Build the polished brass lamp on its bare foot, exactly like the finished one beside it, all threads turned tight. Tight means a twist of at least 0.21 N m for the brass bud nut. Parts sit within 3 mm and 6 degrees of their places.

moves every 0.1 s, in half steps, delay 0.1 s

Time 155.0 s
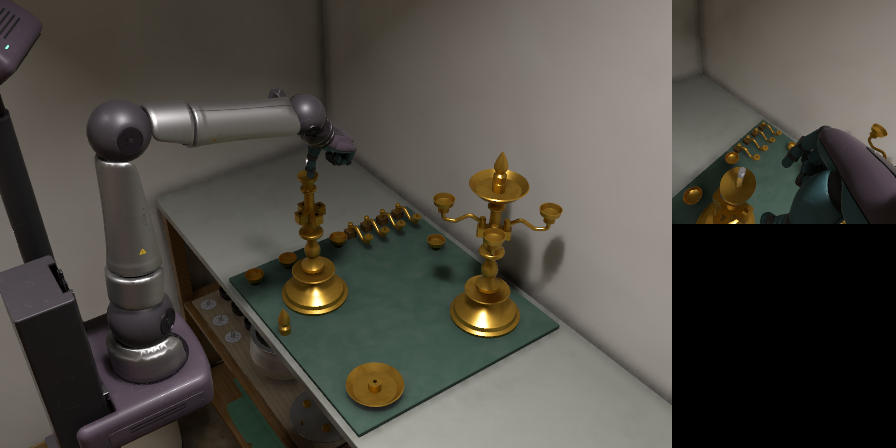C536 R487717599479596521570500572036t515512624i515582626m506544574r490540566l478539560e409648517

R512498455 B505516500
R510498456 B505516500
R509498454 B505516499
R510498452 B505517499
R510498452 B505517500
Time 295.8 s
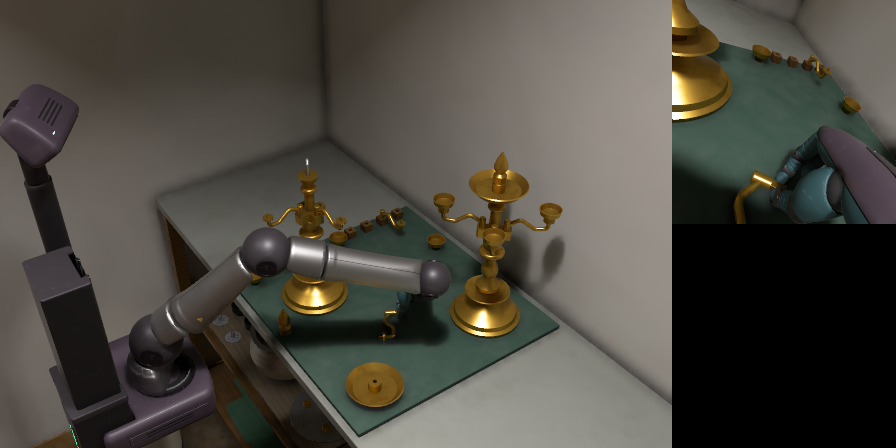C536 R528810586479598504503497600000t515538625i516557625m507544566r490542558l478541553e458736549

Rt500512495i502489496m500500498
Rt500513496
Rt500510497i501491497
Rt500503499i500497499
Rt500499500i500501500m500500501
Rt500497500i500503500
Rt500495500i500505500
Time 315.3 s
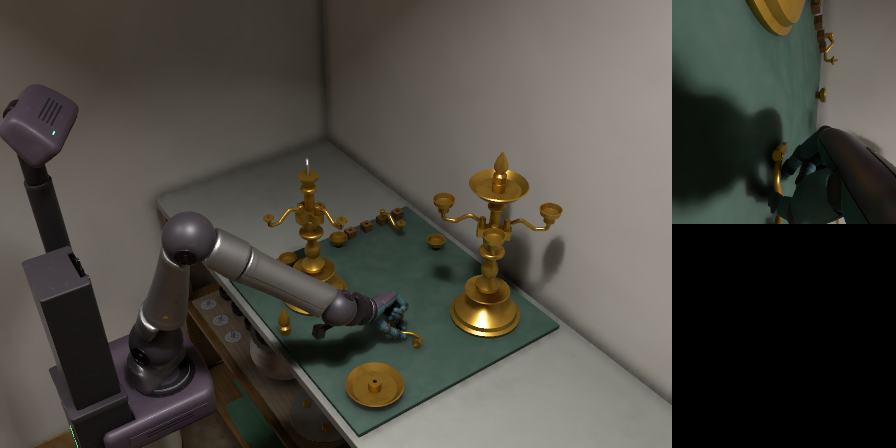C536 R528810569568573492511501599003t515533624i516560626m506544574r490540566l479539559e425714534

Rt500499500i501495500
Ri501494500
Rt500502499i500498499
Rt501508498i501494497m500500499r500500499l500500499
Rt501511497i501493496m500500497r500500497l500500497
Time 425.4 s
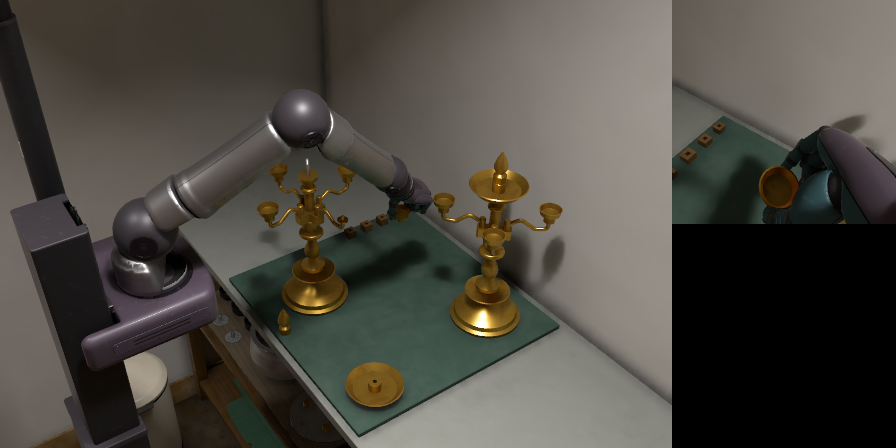C536 R529761619479594527578499563025t515518625i515573625m506545565r490542558l478541552e479656537

R414384407499464503500
R414384407499464503500
R415386409499464503500
R416390413501466502500
R423402421501470502500
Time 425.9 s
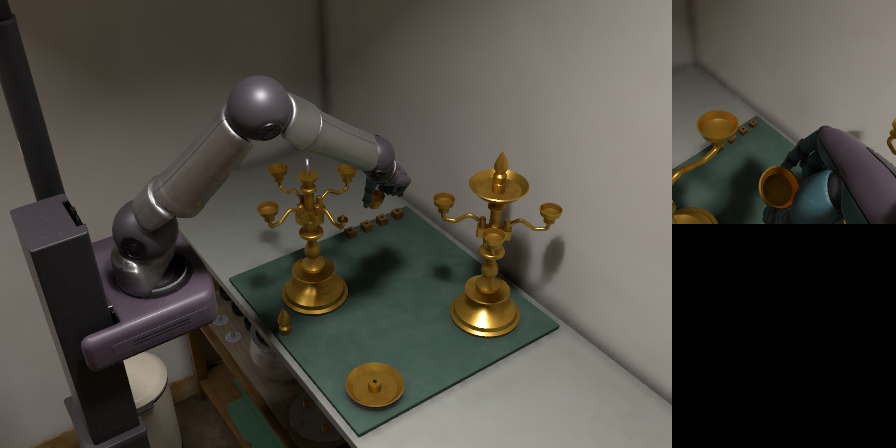C536 R513738602474594521561499579025t515518625i515573625m506545565r490542558l478541552e465640517

R432420429501474502500
R443450442499478503500
R455480450499484503500
R466508463
R476524475501494502500
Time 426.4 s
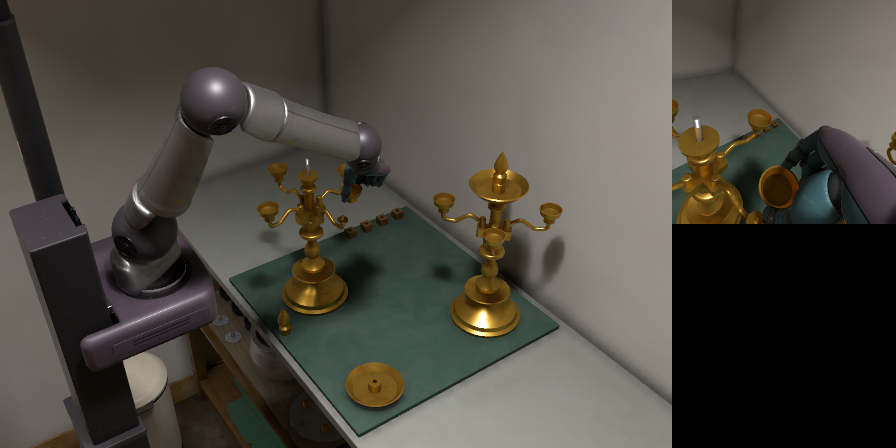C536 R501727589471594516548500588025t515518625i515573625m506545565r490542558l478541552e450631507

R486522484
hold
hold
hold
hold
hold
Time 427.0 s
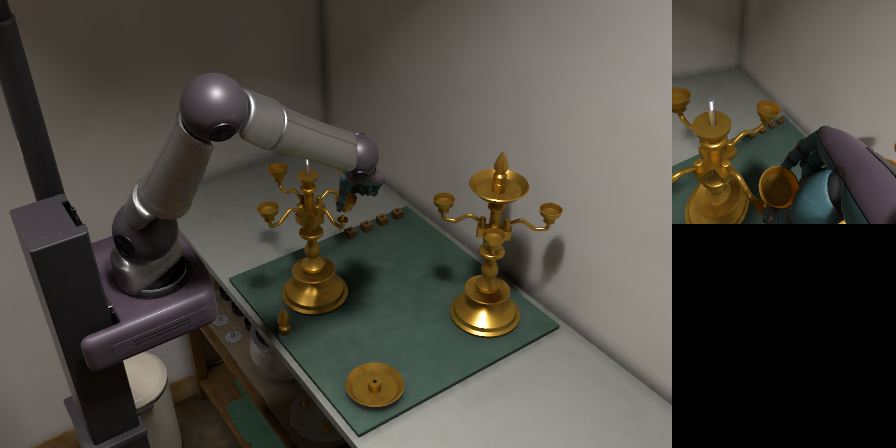C536 R498730587470594516546500589025t515518625i515573625m506545565r490542558l478541552e450632504

R492504494503500503500
R488510489506500504500
R485516488506500504500
R488518489
R491518493
R494518496501500502500
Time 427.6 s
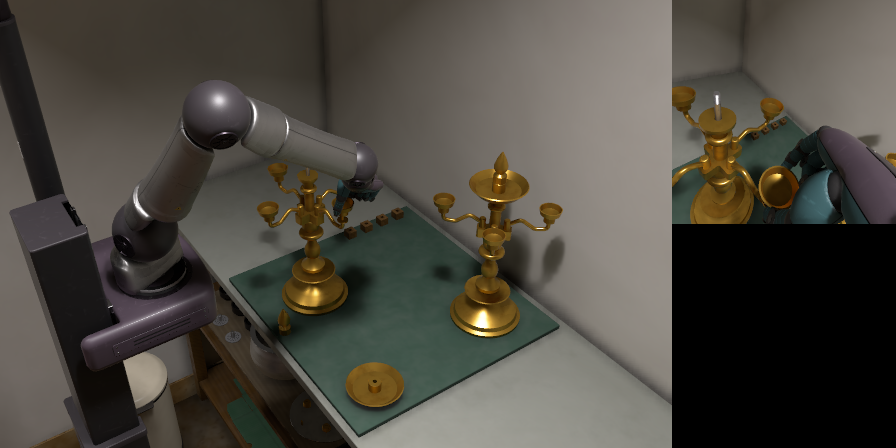C536 R497732585468593518546498589025t515518625i515573625m506545565r490542558l478541552e451634502

R497518497
R499516498
hold
R497504499
hold
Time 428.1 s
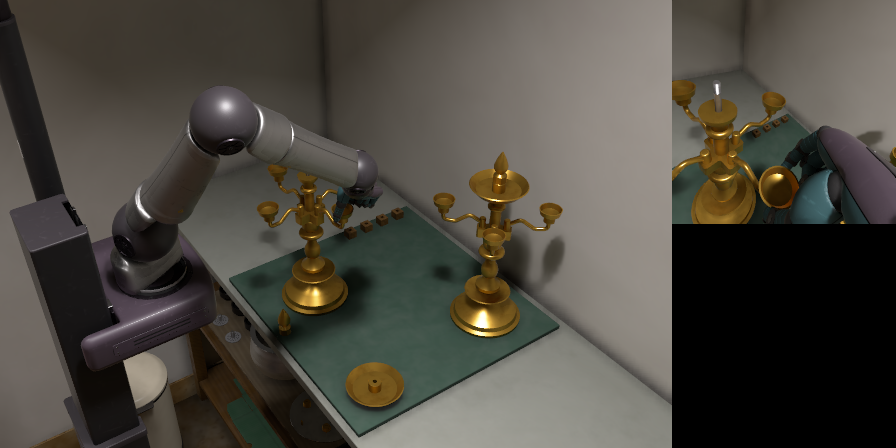C536 R497736585467593519546499589025t515518625i515573625m506545565r490542558l478541552e453636501

hold
hold
R498500501
hold
R496500501
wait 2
R495500498500502500500
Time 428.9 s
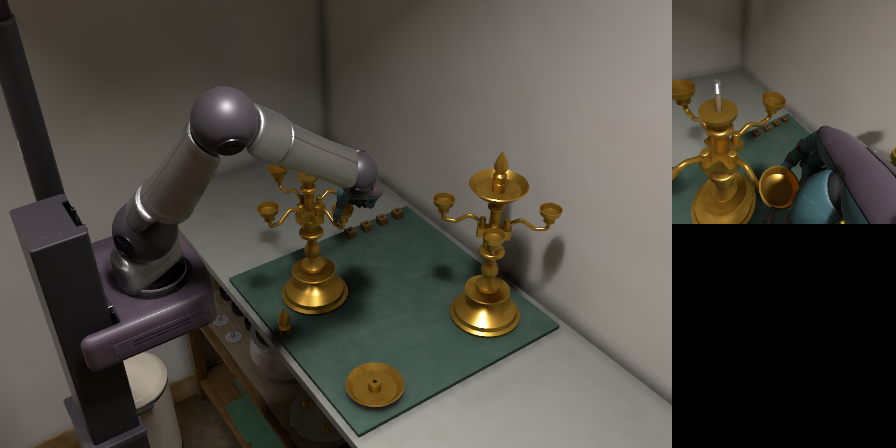C536 R496736585467593519546499589025t515519625i515573625m506545565r490542558l478541552e454636501

R494500496500504500500
R492500494500506500500
R490498495500508500500
R489498493500510500500
R489498493500510500500
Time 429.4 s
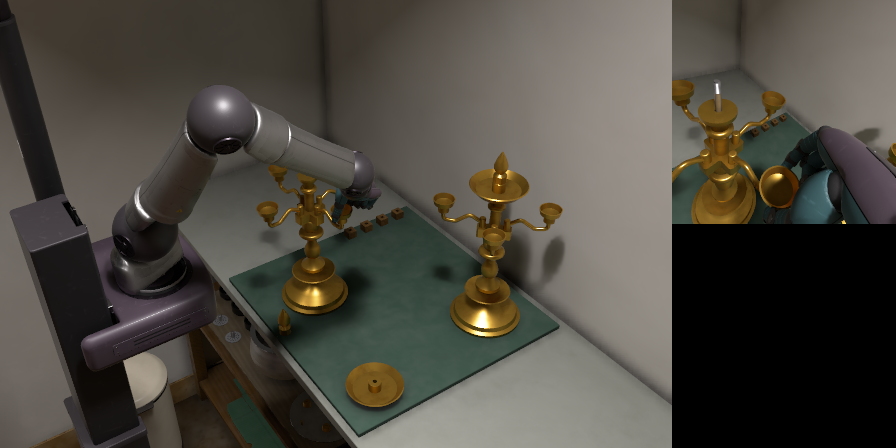C536 R496736585468593520549499587025t514519625i515573625m506545565r490542558l478541552e453635500

R491500493502508499500
R492500494500506500500
R492500496500504500500
hold
hold
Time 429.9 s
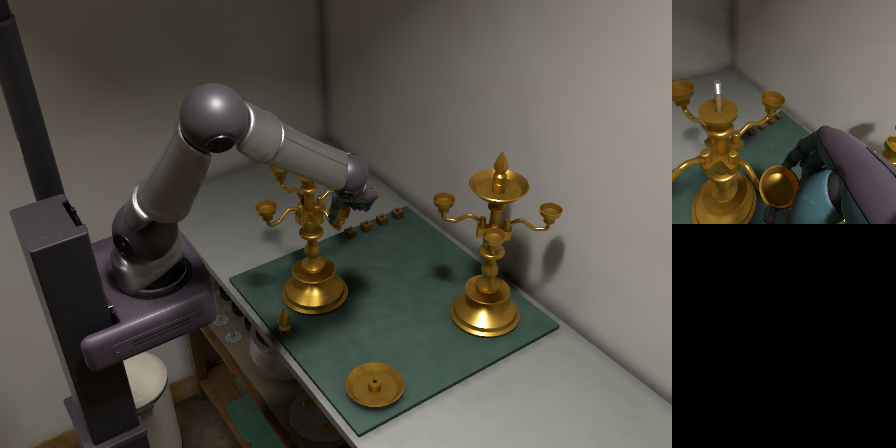C536 R495736584468592521553499585025t514519625i515573625m506545565r490542558l478541552e450634500

Rt502509498r500501499
hold
hold
Rt500504500i500496500
Rt499500500i500499500r500499500
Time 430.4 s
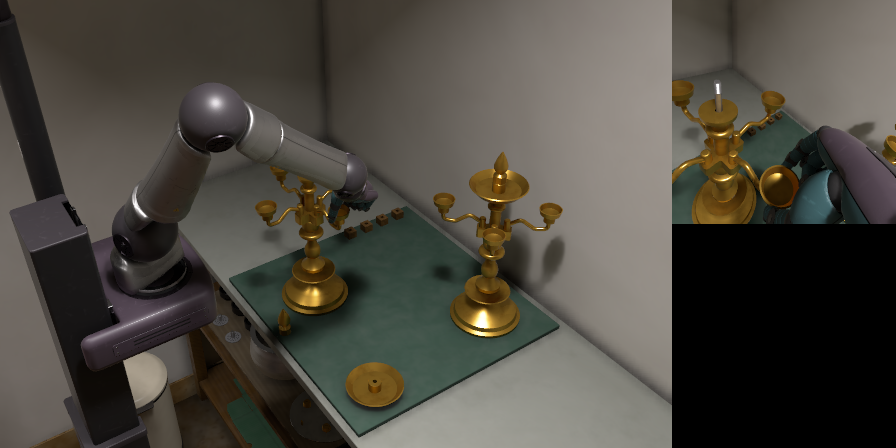C536 R494736584469593521553499585024t515519624i515573625m506545565r490543557l478541552e450634500

Rt499498500i500502500
Rt500496500i500504500
Rt500493500i500507500m500499502r500500502l500500502
Rt501495500i500506500m500499505r500500504
Rm500500506r500499503l501497503
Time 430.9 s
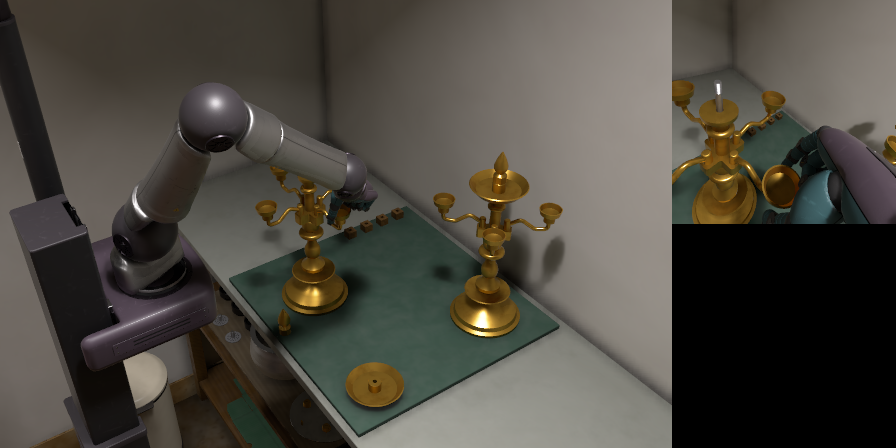C536 R494736584468592521553499585033t514514624i515579626m506544566r490542559l478541553e450634500

Ri500501500m500500506r500500502l501498503
Rm500500504r500500502l501499503
Rm500499503r500500502l500500502
R501492496r500500502l500500502
R504480494m500500501r500500502l500500502
R509462490r500500502
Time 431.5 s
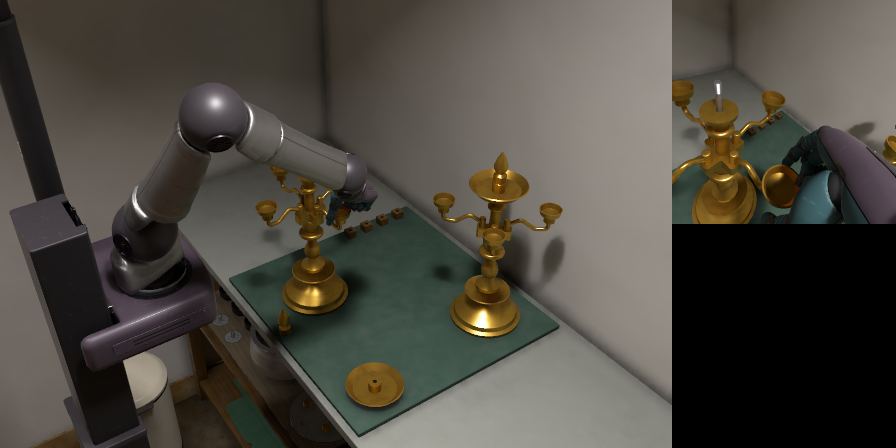C536 R494736584468592521553499585035t515512624i515581625m506543574r490541563l479539558e450634500

R515446488
R516442486r500499501
R514448486r500499501
R511462490
R504478494
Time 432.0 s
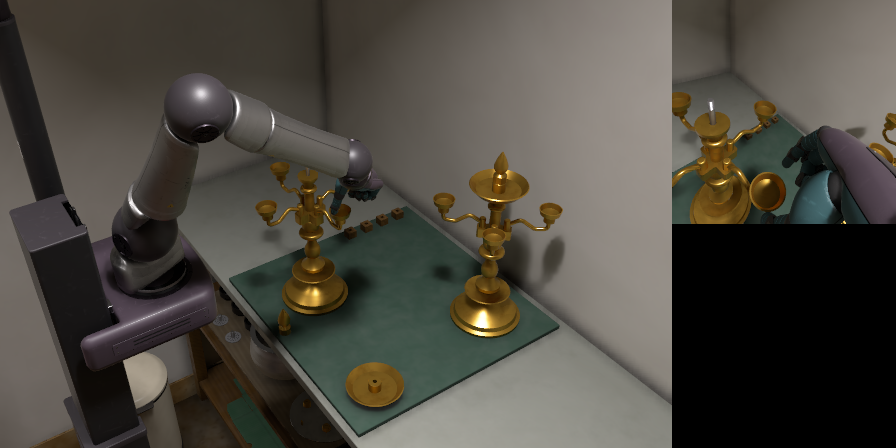C536 R497727582469593521554499584035t515512624i515581625m506544574r490540566l479539559e444630501

hold
hold
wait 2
Ri500501500
Rt500495501i502507501m499501511
Rt500486501i505513501m499510532
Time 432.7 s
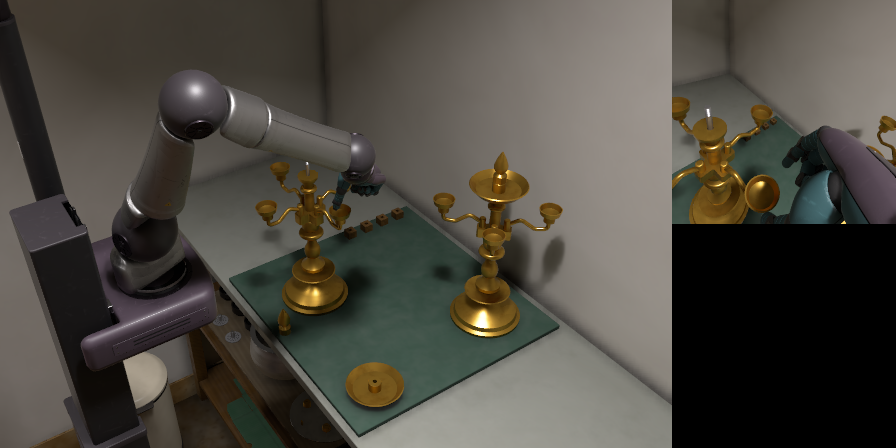C536 R498725581469592521553499585035t515512624i515581625m506544574r490540566l479539559e443629501

Rt500481500i506520499m499539546
Rt500482498i506517498m501559537
Ri504510498m501543518
Rm501524502
Ri501501500m501511499
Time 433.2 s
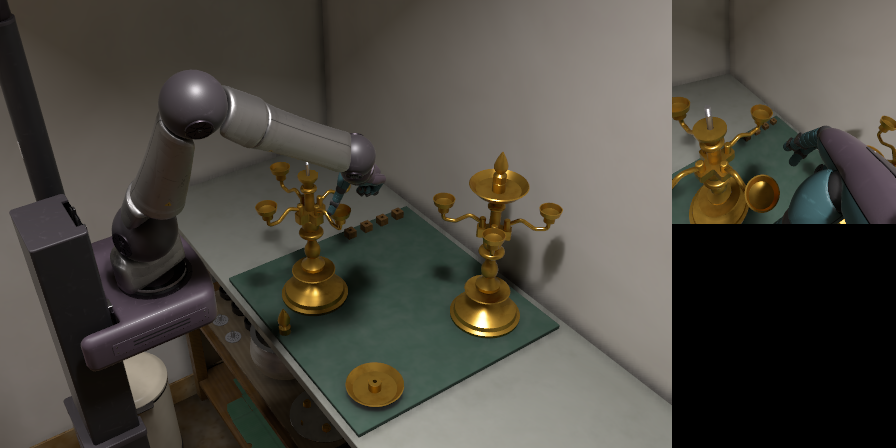C536 R498725581469592521553499585096t515490624i523605624m506596626r490540566l479539559e443630501

hold
R504506494499496498500t500511501i500489501m500489500
R514522486499490496500i500487501m500488500
R529544475497480492500t500514501i500488500m500489500
R545572459495466491500t500512500i500490500m500488500
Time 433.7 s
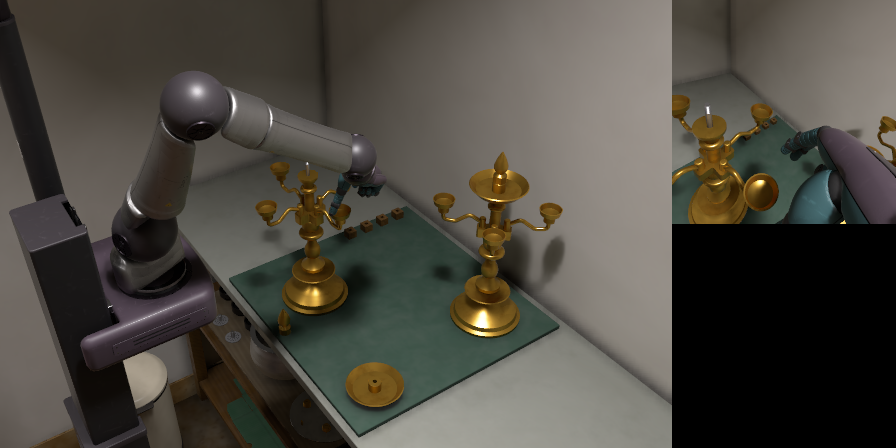C536 R499725580469593520552499585083t515497624i523595626m506595626r490540566l479539559e444630501

R555594444493454487500t500512500i500489500m500488500
R556612431493446486500t500512500i500489500m500488500
R550622419495440485500t500510500i500490500m500495500
R536626411497434484500t500503500i500495500m500495500
R525626402498432484500t500502500i500496500m500496500
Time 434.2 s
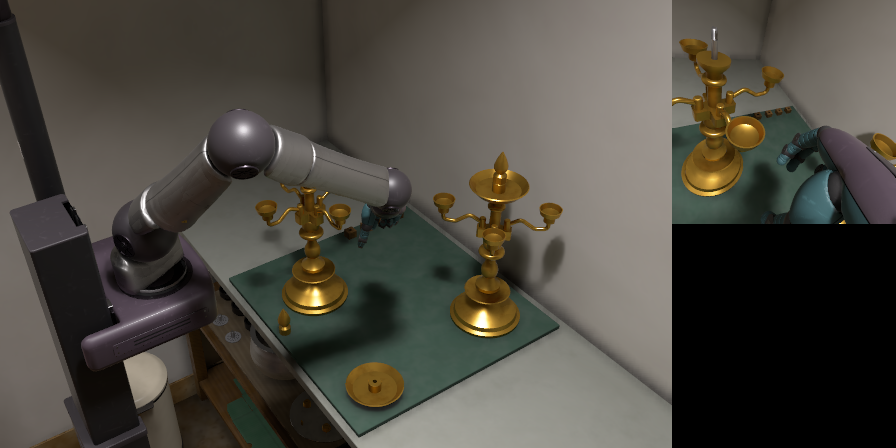C536 R509743569472596508525499597050t515515625i523579626m506580626r490540566l479539559e462645495

R512624398498430484500m500498500
R505622396500430483500t501510499i500494499m500496499r500500498l500501499
R500618394501428485500t500503499i500498499m500497499r500501500l501500500
R496616393501430485500t499500500i500501500m500499500r500500501l500500501
R493614396504432486500t500497500r500500501
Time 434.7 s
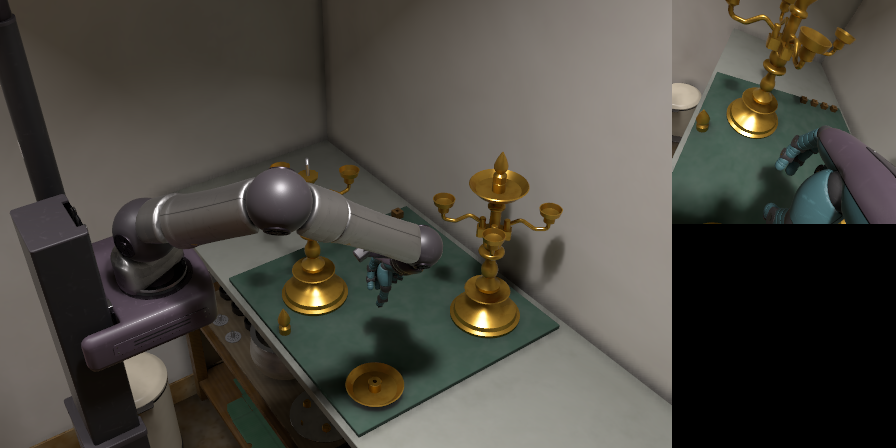C536 R513768549482598497478499597036t515522624i523572625m506574625r490540565l479539559e473665487

R491612408504440488500
R488612426503452490500t500499500
R490602448502466495500
R491586469501480496500
R493560486499490498500
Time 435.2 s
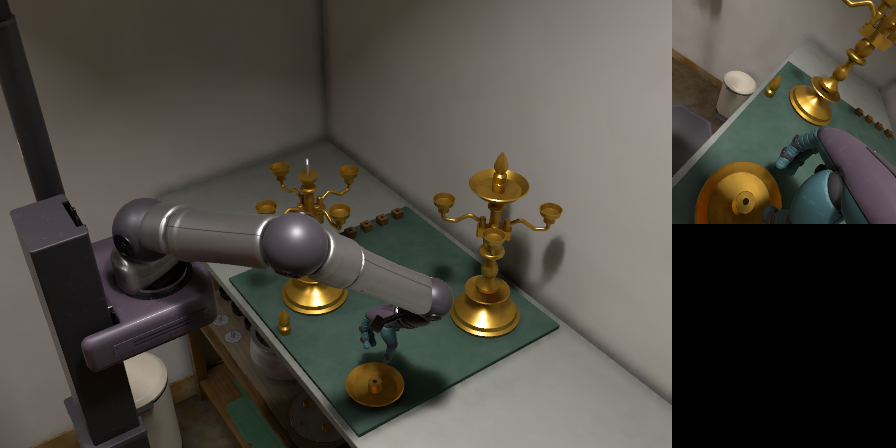C536 R512790532491599494443499582041t515518624i523575625m506575625r490540566l478539560e478682483

R494534494
hold
hold
hold
hold
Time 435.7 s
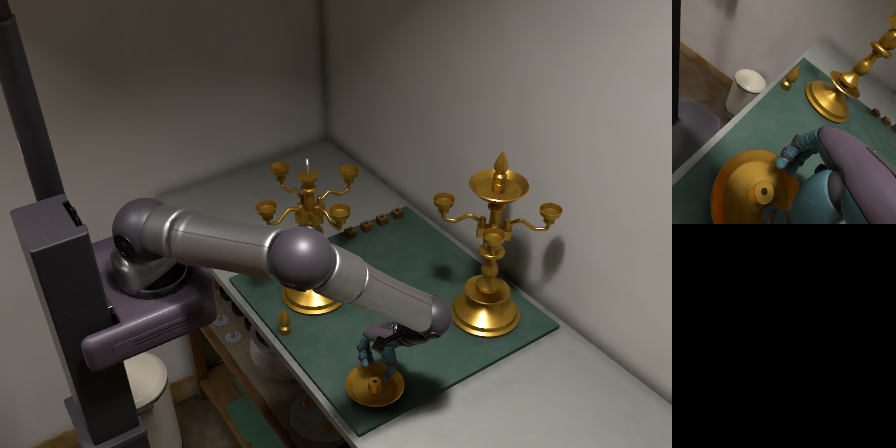C536 R512798530492599494439500579042t515518624i523575625m506575625r490540566l478539560e480687483

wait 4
R496514499
R493528498
R493542498
R492544496
R493540498
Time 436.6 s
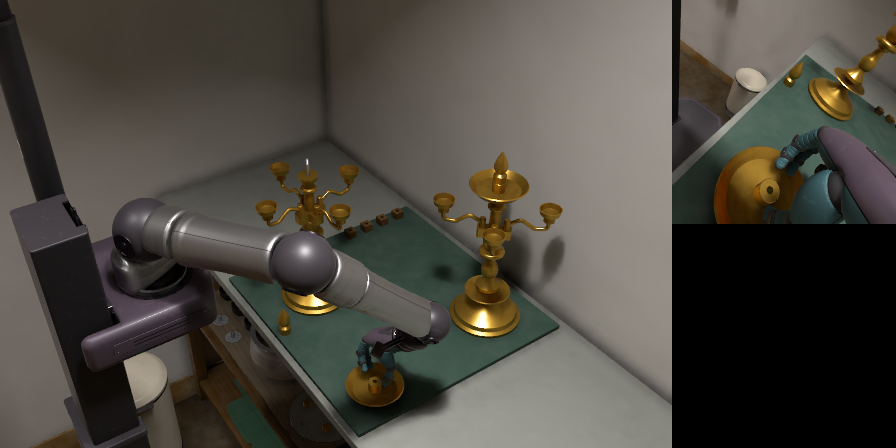C536 R511803530492599494439500579042t515518624i523575625m506575625r490540566l478539560e480689483

R493532498
R496520499
hold
hold
R498500501
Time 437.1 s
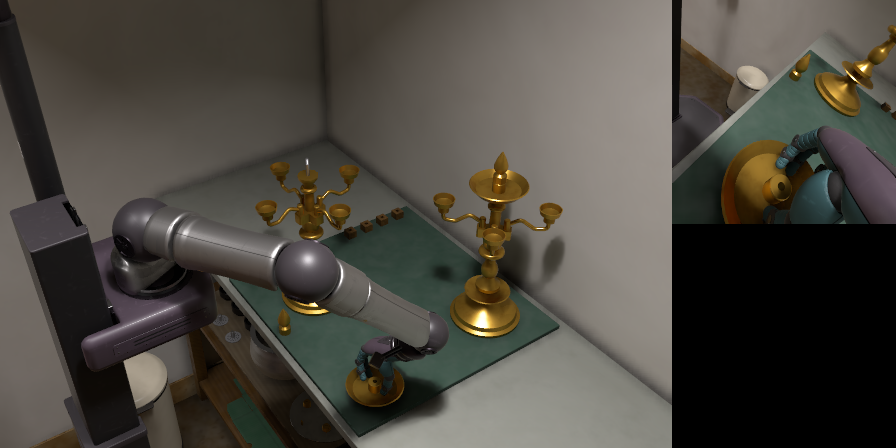C536 R511808529492599494439500579042t515518624i523575625m506575625r490540566l478539560e481694483

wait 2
Rt500505500i500495500m500495500
hold
Ri500495500m500495500
Rt500504500i500495500m500495500
Ri500495500m500495500
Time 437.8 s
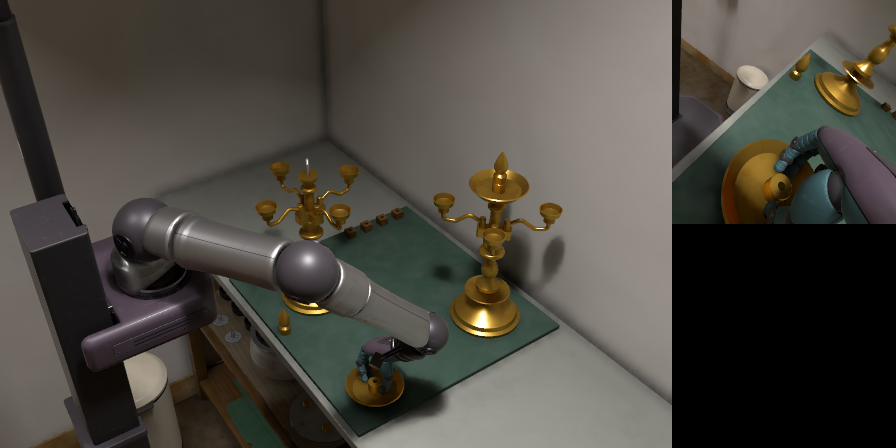C536 R511808529492599494439500579032t515523624i523569625m506570625r490540566l478539560e481694483

Rt500504500i500495500m500495500
Rt500504500i500495500m500495500
Rt500499500i500495500m500495500
Ri500495500m500495500
Ri500500499m500495500
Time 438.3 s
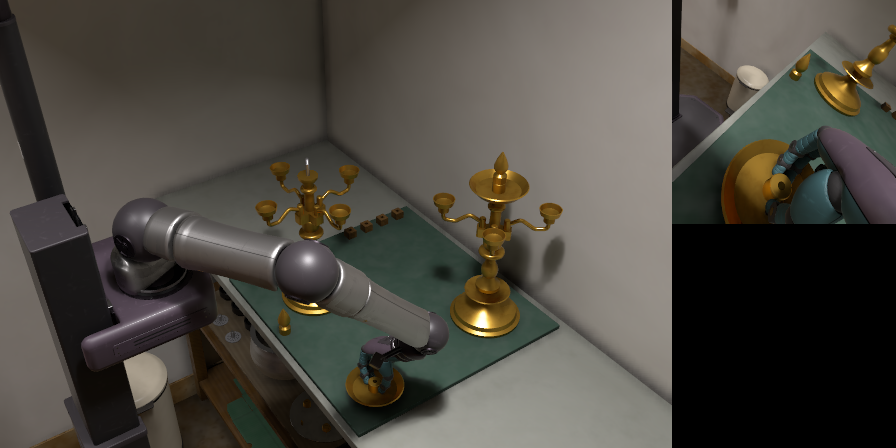C536 R511808529492599494439500579023t515524625i524563626m506562626r490540566l478539560e481694483

Rt501508499i500497499m500498499l501500499
Rt501517496i499493497m499494496r500500497l501500497
Rt501519495i499491497m499493496
Rr500500497l501500497
Ri498490498m500492497r500500497l501500497
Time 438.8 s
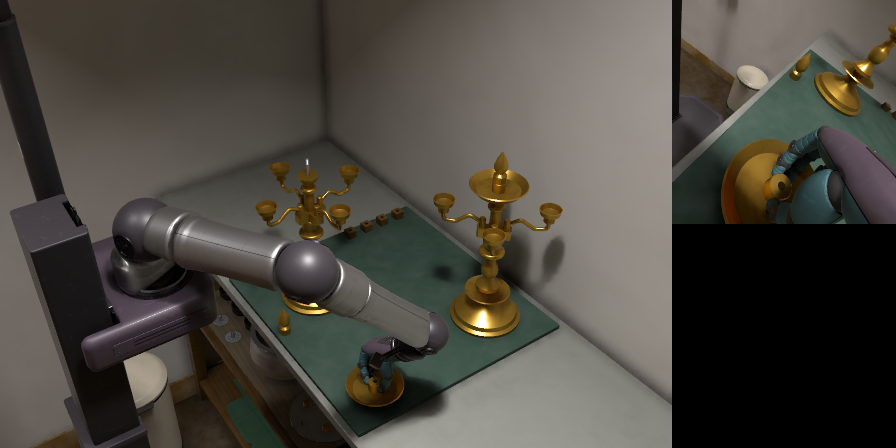C536 R511808529492599494439500579019t514527624i524562625m506560625r490540563l479539557e481694483

Ri498490497r500500497
Rr500500497l500500498
Rt502517496r500500497l500500498
hold
Rm500493497r500501498l500501498
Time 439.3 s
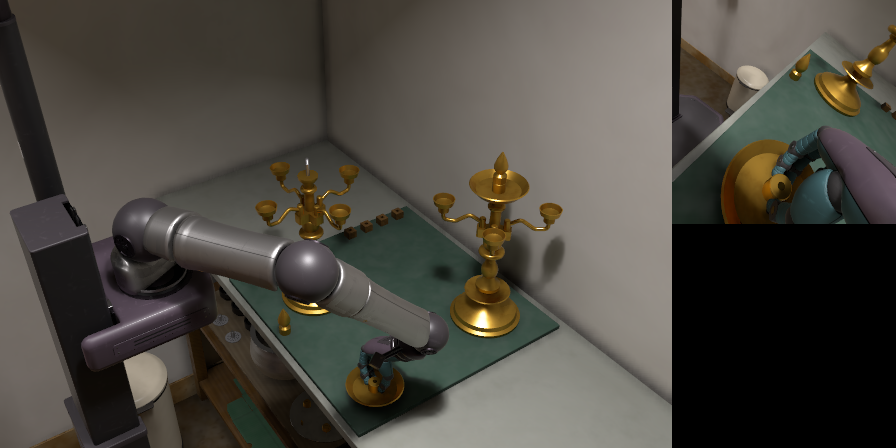C536 R511808529492599494439500579019t514527624i524561625m506560625r490540559l479539553e481694483

hold
R497496499
R497492499r499501499l500501499
R498482501
R496466501t503520494i498489496m499492496l500501499
R494440506500504500500t503522493i498488496m499491496r500501499
R490416514500508500500t503524492i498487495m499490495
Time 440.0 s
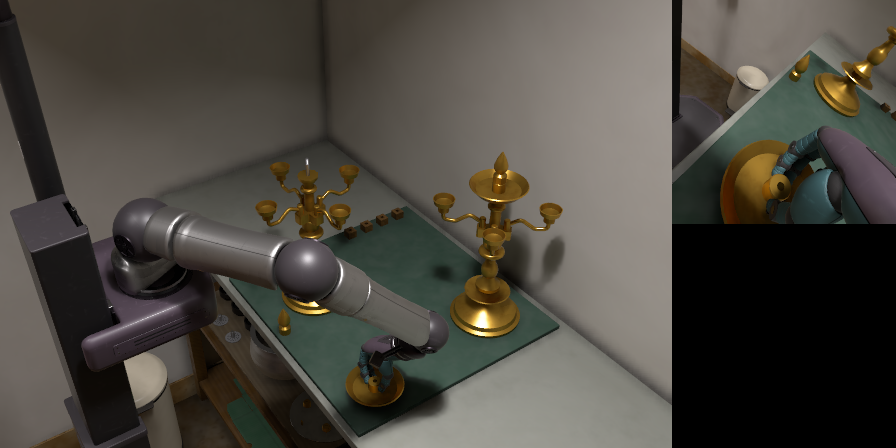C536 R511807529492599494439500579019t514527624i523561625m506560625r490541557l478541551e481693483

R485388524500516500500r500502499
R479366537500524500500
R473350550500532500500
R469346556500536500500
R466344559501536502500
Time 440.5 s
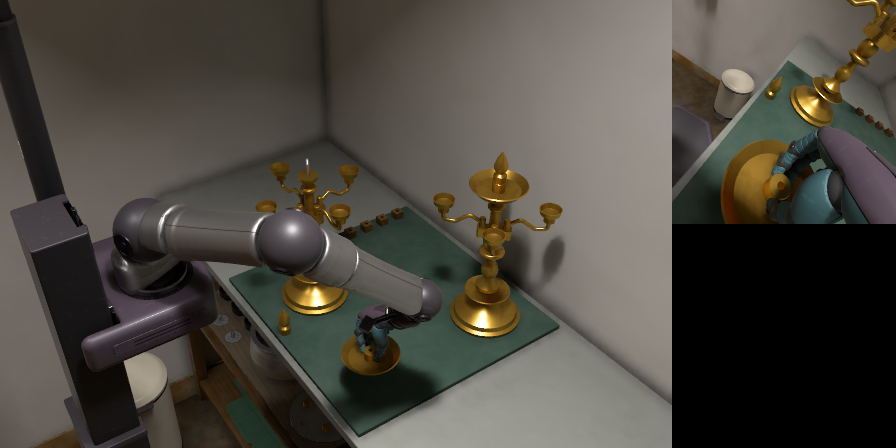C536 R508786534492599495449500586018t515527624i524561625m505559625r490543556l478541551e475675481

R466344559501536502500
R465344561501534502500
R463346564500532500500
R460348567500528500500
R461350569500526500500
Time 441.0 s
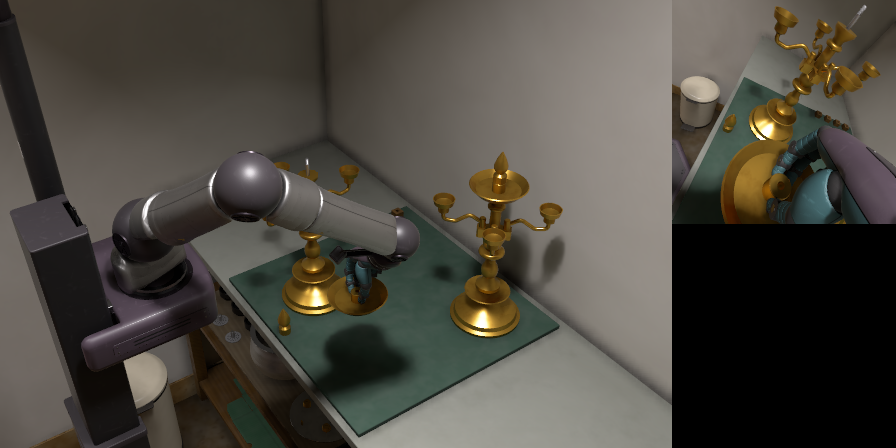C536 R502756546490599497470500596018t515527624i524561625m505559625r490543556l478541551e460651484

R460352572501524502500
R458356579501524502500
R455364588501526502500
R453374600500530500500
R450386611500534500500i498486495m501491496
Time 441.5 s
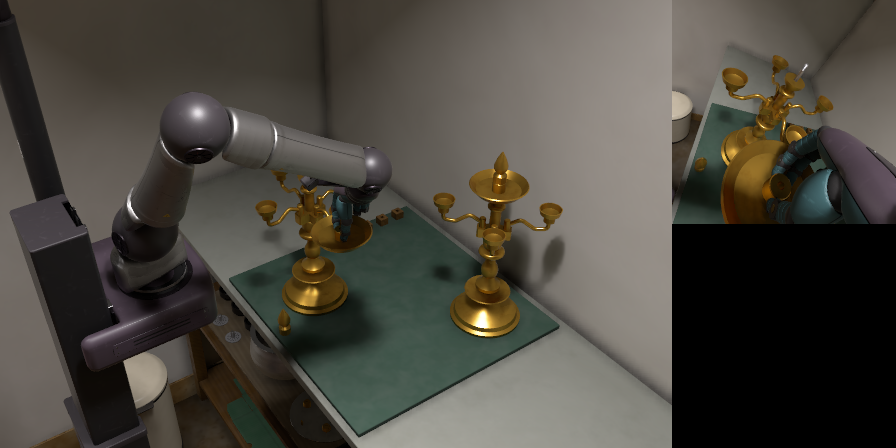C536 R495727561490599498487500599018t515527624i524561625m505559625r490543556l478541551e443632494

R451400624502538499500
R448416633503542501500
R450428639502546499500
R450440634500546500500
R455450624500542500500
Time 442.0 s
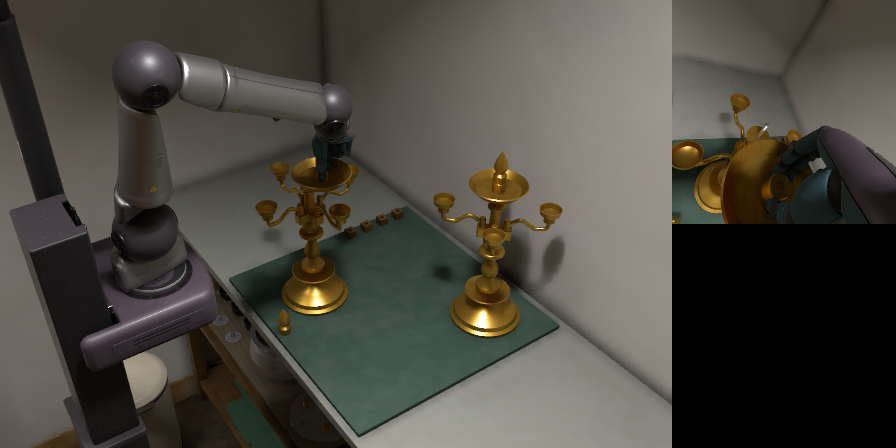C536 R486708585490599501513500599018t515527624i524561625m507560625r490543556l478541551e424620512

R462468603502534499500
R473490580502526499500
R483512553502518499500
R489528529
R496530512502506499500
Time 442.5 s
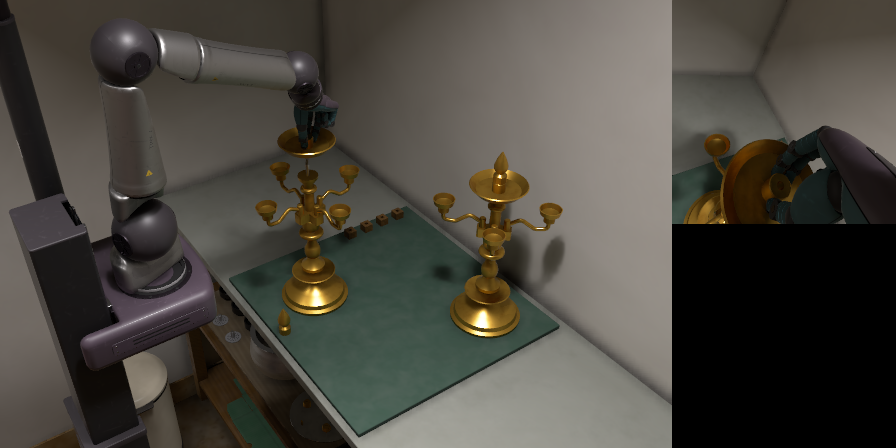C536 R478704606491599503536500593018t515527624i524561625m507560625r490543556l478541551e418618522

R497520503
hold
hold
hold
hold
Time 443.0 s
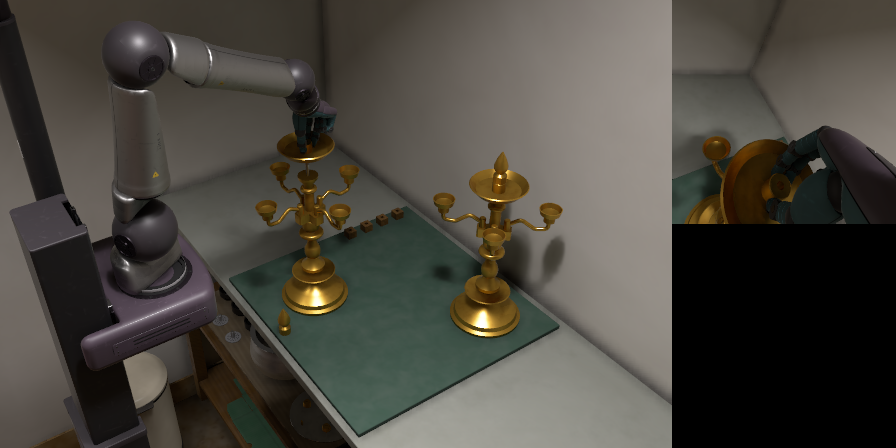C536 R478708608491599504538500592018t515527624i524561625m507560625r490543556l478541551e420618521

hold
R501496496
R500496494
R502496493
R500496494
Rt503524492i497485495m499491497
hold
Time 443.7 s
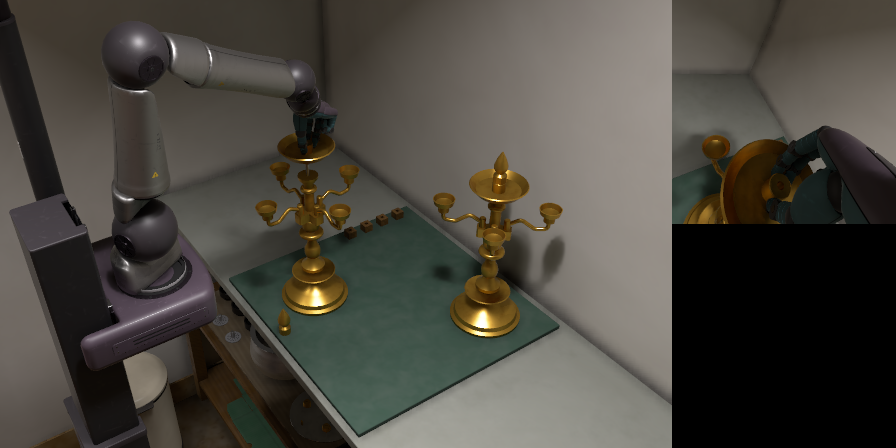C536 R478708607491599504538500592018t515527624i524561625m507560625r490543556l478541551e420618521

hold
hold
R498504494
R498512494503500501500
R498518494504500501500
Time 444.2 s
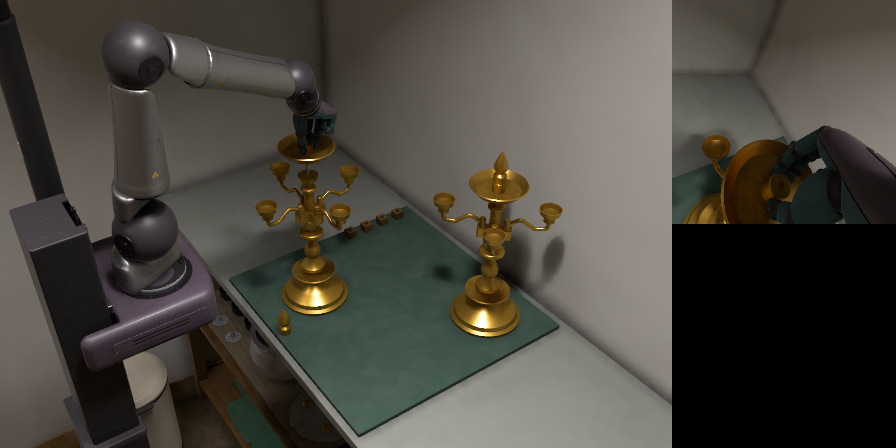C536 R478709607491599504538500592018t515527624i524561626m506560626r490543556l478541551e420618521

R498518494
R499516496
R499512496
R499508498
hold
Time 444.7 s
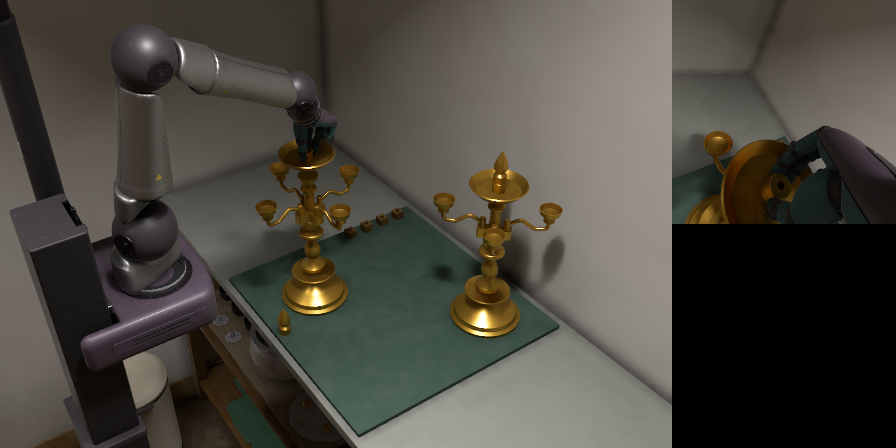C536 R478713607491599506538498592018t515527624i524561626m506560626r490543556l478541551e424619519

hold
hold
hold
R497510497
R499526496
R499536496t504524492i497484494
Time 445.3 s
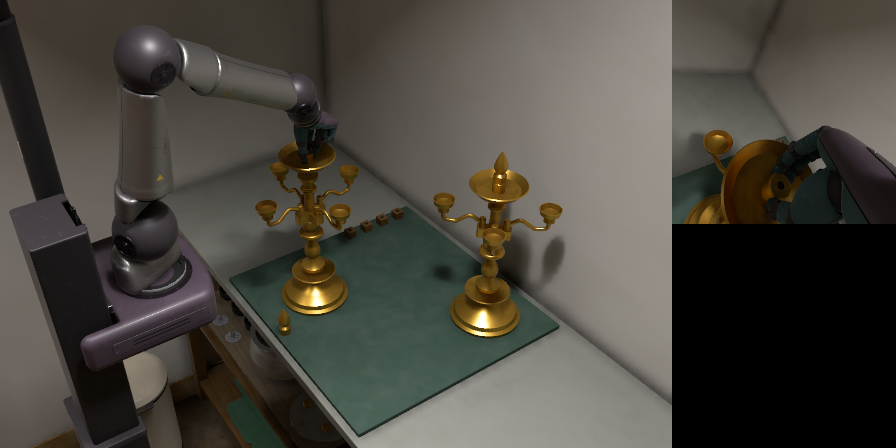C536 R478714607491599506538498592018t515527624i524561626m506560626r490543556l478541551e425619519

R499536496
R499536496
R499526496
R499514496
hold
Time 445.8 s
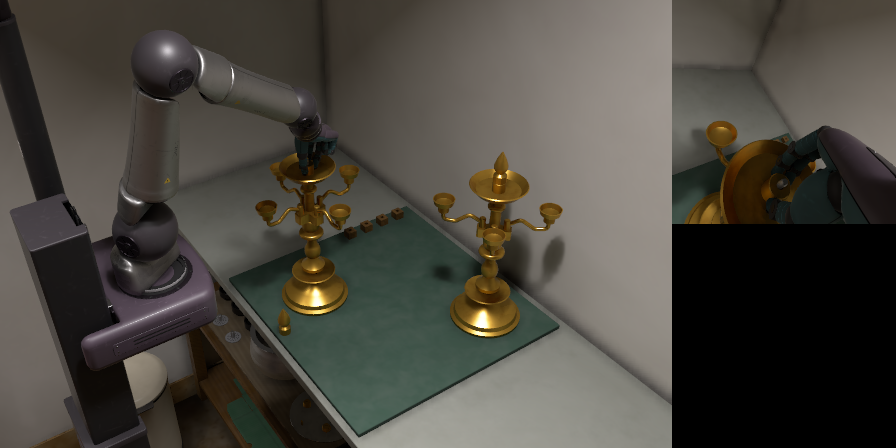C536 R478721607490599506538498593018t515527624i524561626m506560626r490543556l478541551e431621518

hold
hold
R497500497t503518494i497488495m500494497
Rt501506499i499496499m500498499
Rt500499500i500501500m500501500
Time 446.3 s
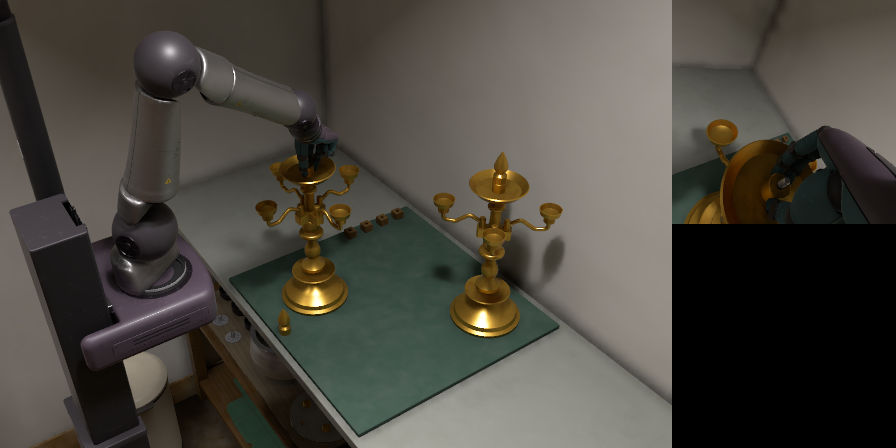C536 R478722606491599506538498592018t515527624i524561626m507560626r490543556l478541551e432621518

Rt500497500i500503500m500503500
Rt500495500i500505500m500505500
R499500498t500488499i500513499m500515499r500498503l500500503
Rt500492500m500514499r500496505l500499503
Rt500497500i500507500m500509500r500499505l501498506
R499498498t500502500r500500503l500499504
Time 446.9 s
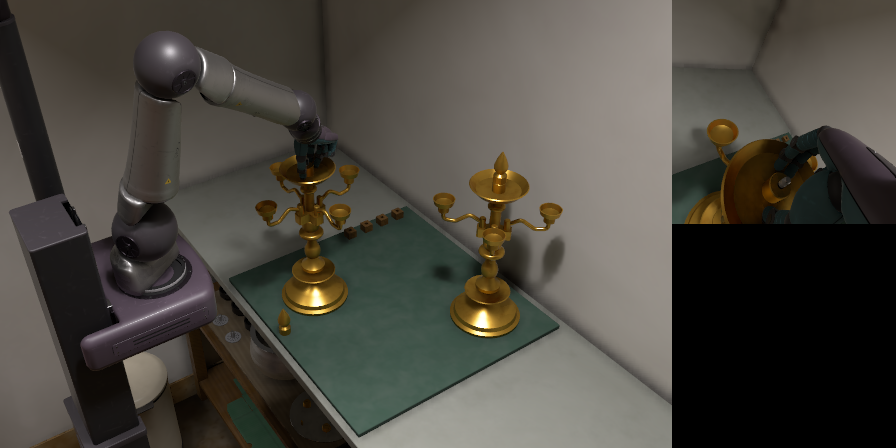C536 R478722606491599506538498592042t515516624i524574625m507574625r490541559l478541553e432621518

Rt500502500r500500502l500500503
Rm500499500r500500502l500500502
Rr500500502
R499494496r500500502
R499478496r500500502l501500501
R499458496r500500502
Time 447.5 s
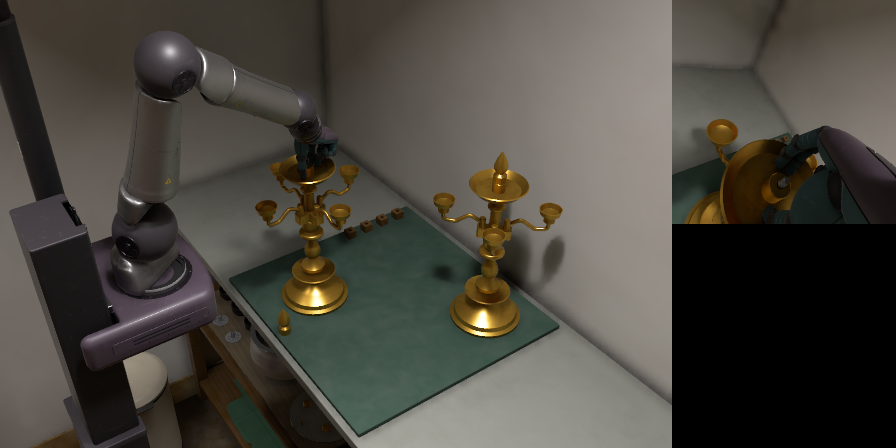C536 R478722606490599506538498592042t515518624i524576626m507575626r490541564l478540558e432621518

R505436485499492498500
R512424468499482498500
R525430440499464498500l500499501
R535444413499450498500
R536470394499442496500e538524423
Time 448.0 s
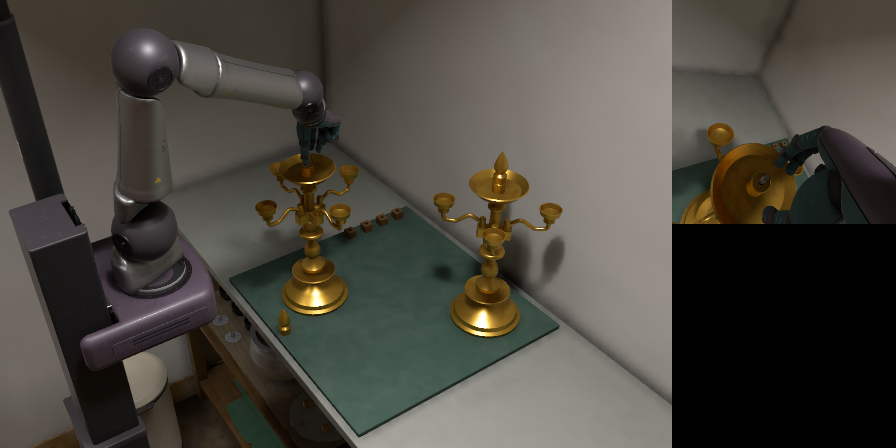C536 R481710601491600504528498596042t515518624i524576626m507575626r490541566l479539560e425620517

R530498381499442496500
R510538378499450496500
R487574381499460496500
R468606392499470496500
R454624408499478496500
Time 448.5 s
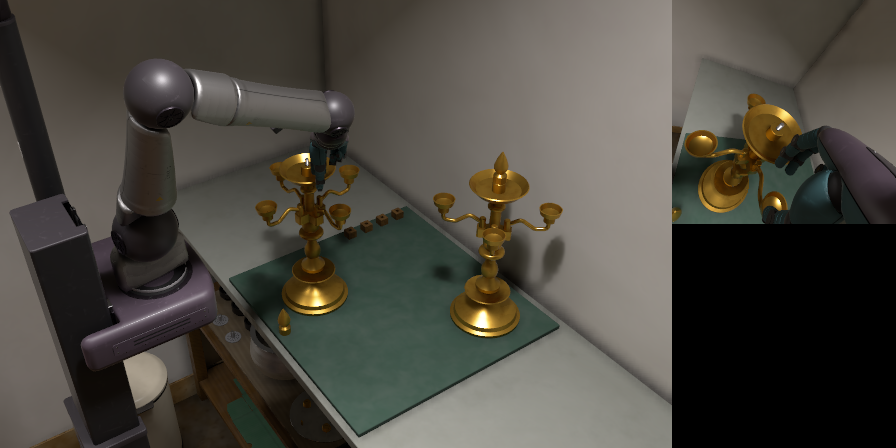C536 R484714579493600501494498600042t515518624i524575626m507575626r490541566l479539560e431625502

R447636428499478496500
R443644446501472496500
R440650468500462494500
R439652490501452496500
R438652511501442496500
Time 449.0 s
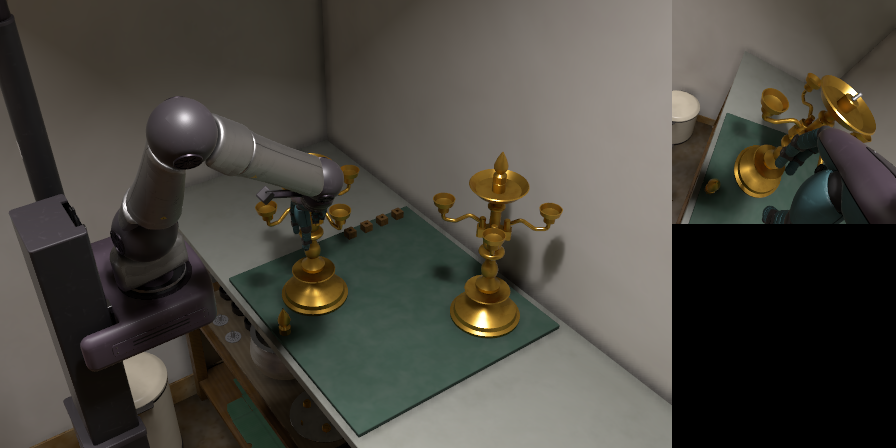C536 R474742566496600500475499597042t515518624i524575626m507575626r490541566l479539560e441634489

R439652526501436496500
R443650535501432496500
R445646537501436496500
R454638531501446496500
R464628524501460497500
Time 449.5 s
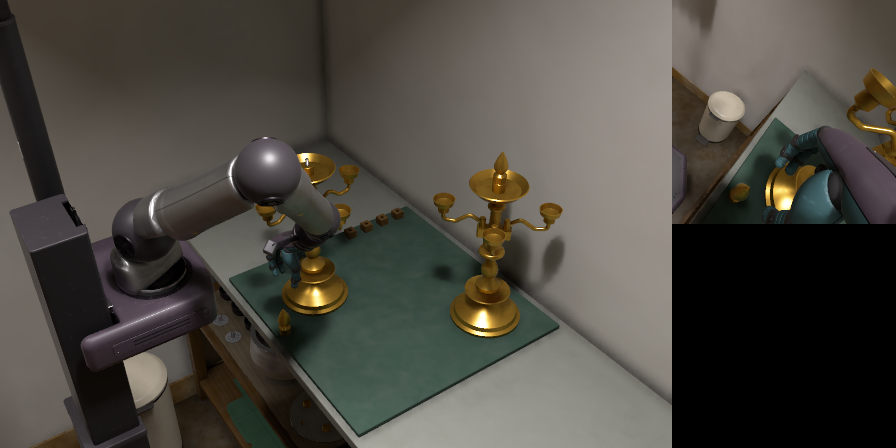C536 R464772572499600500437499577042t515518624i524575626m507575626r490541566l479539560e469654493

R478606514501476497500
R487580507
R494548500
R496524499500498500500
hold
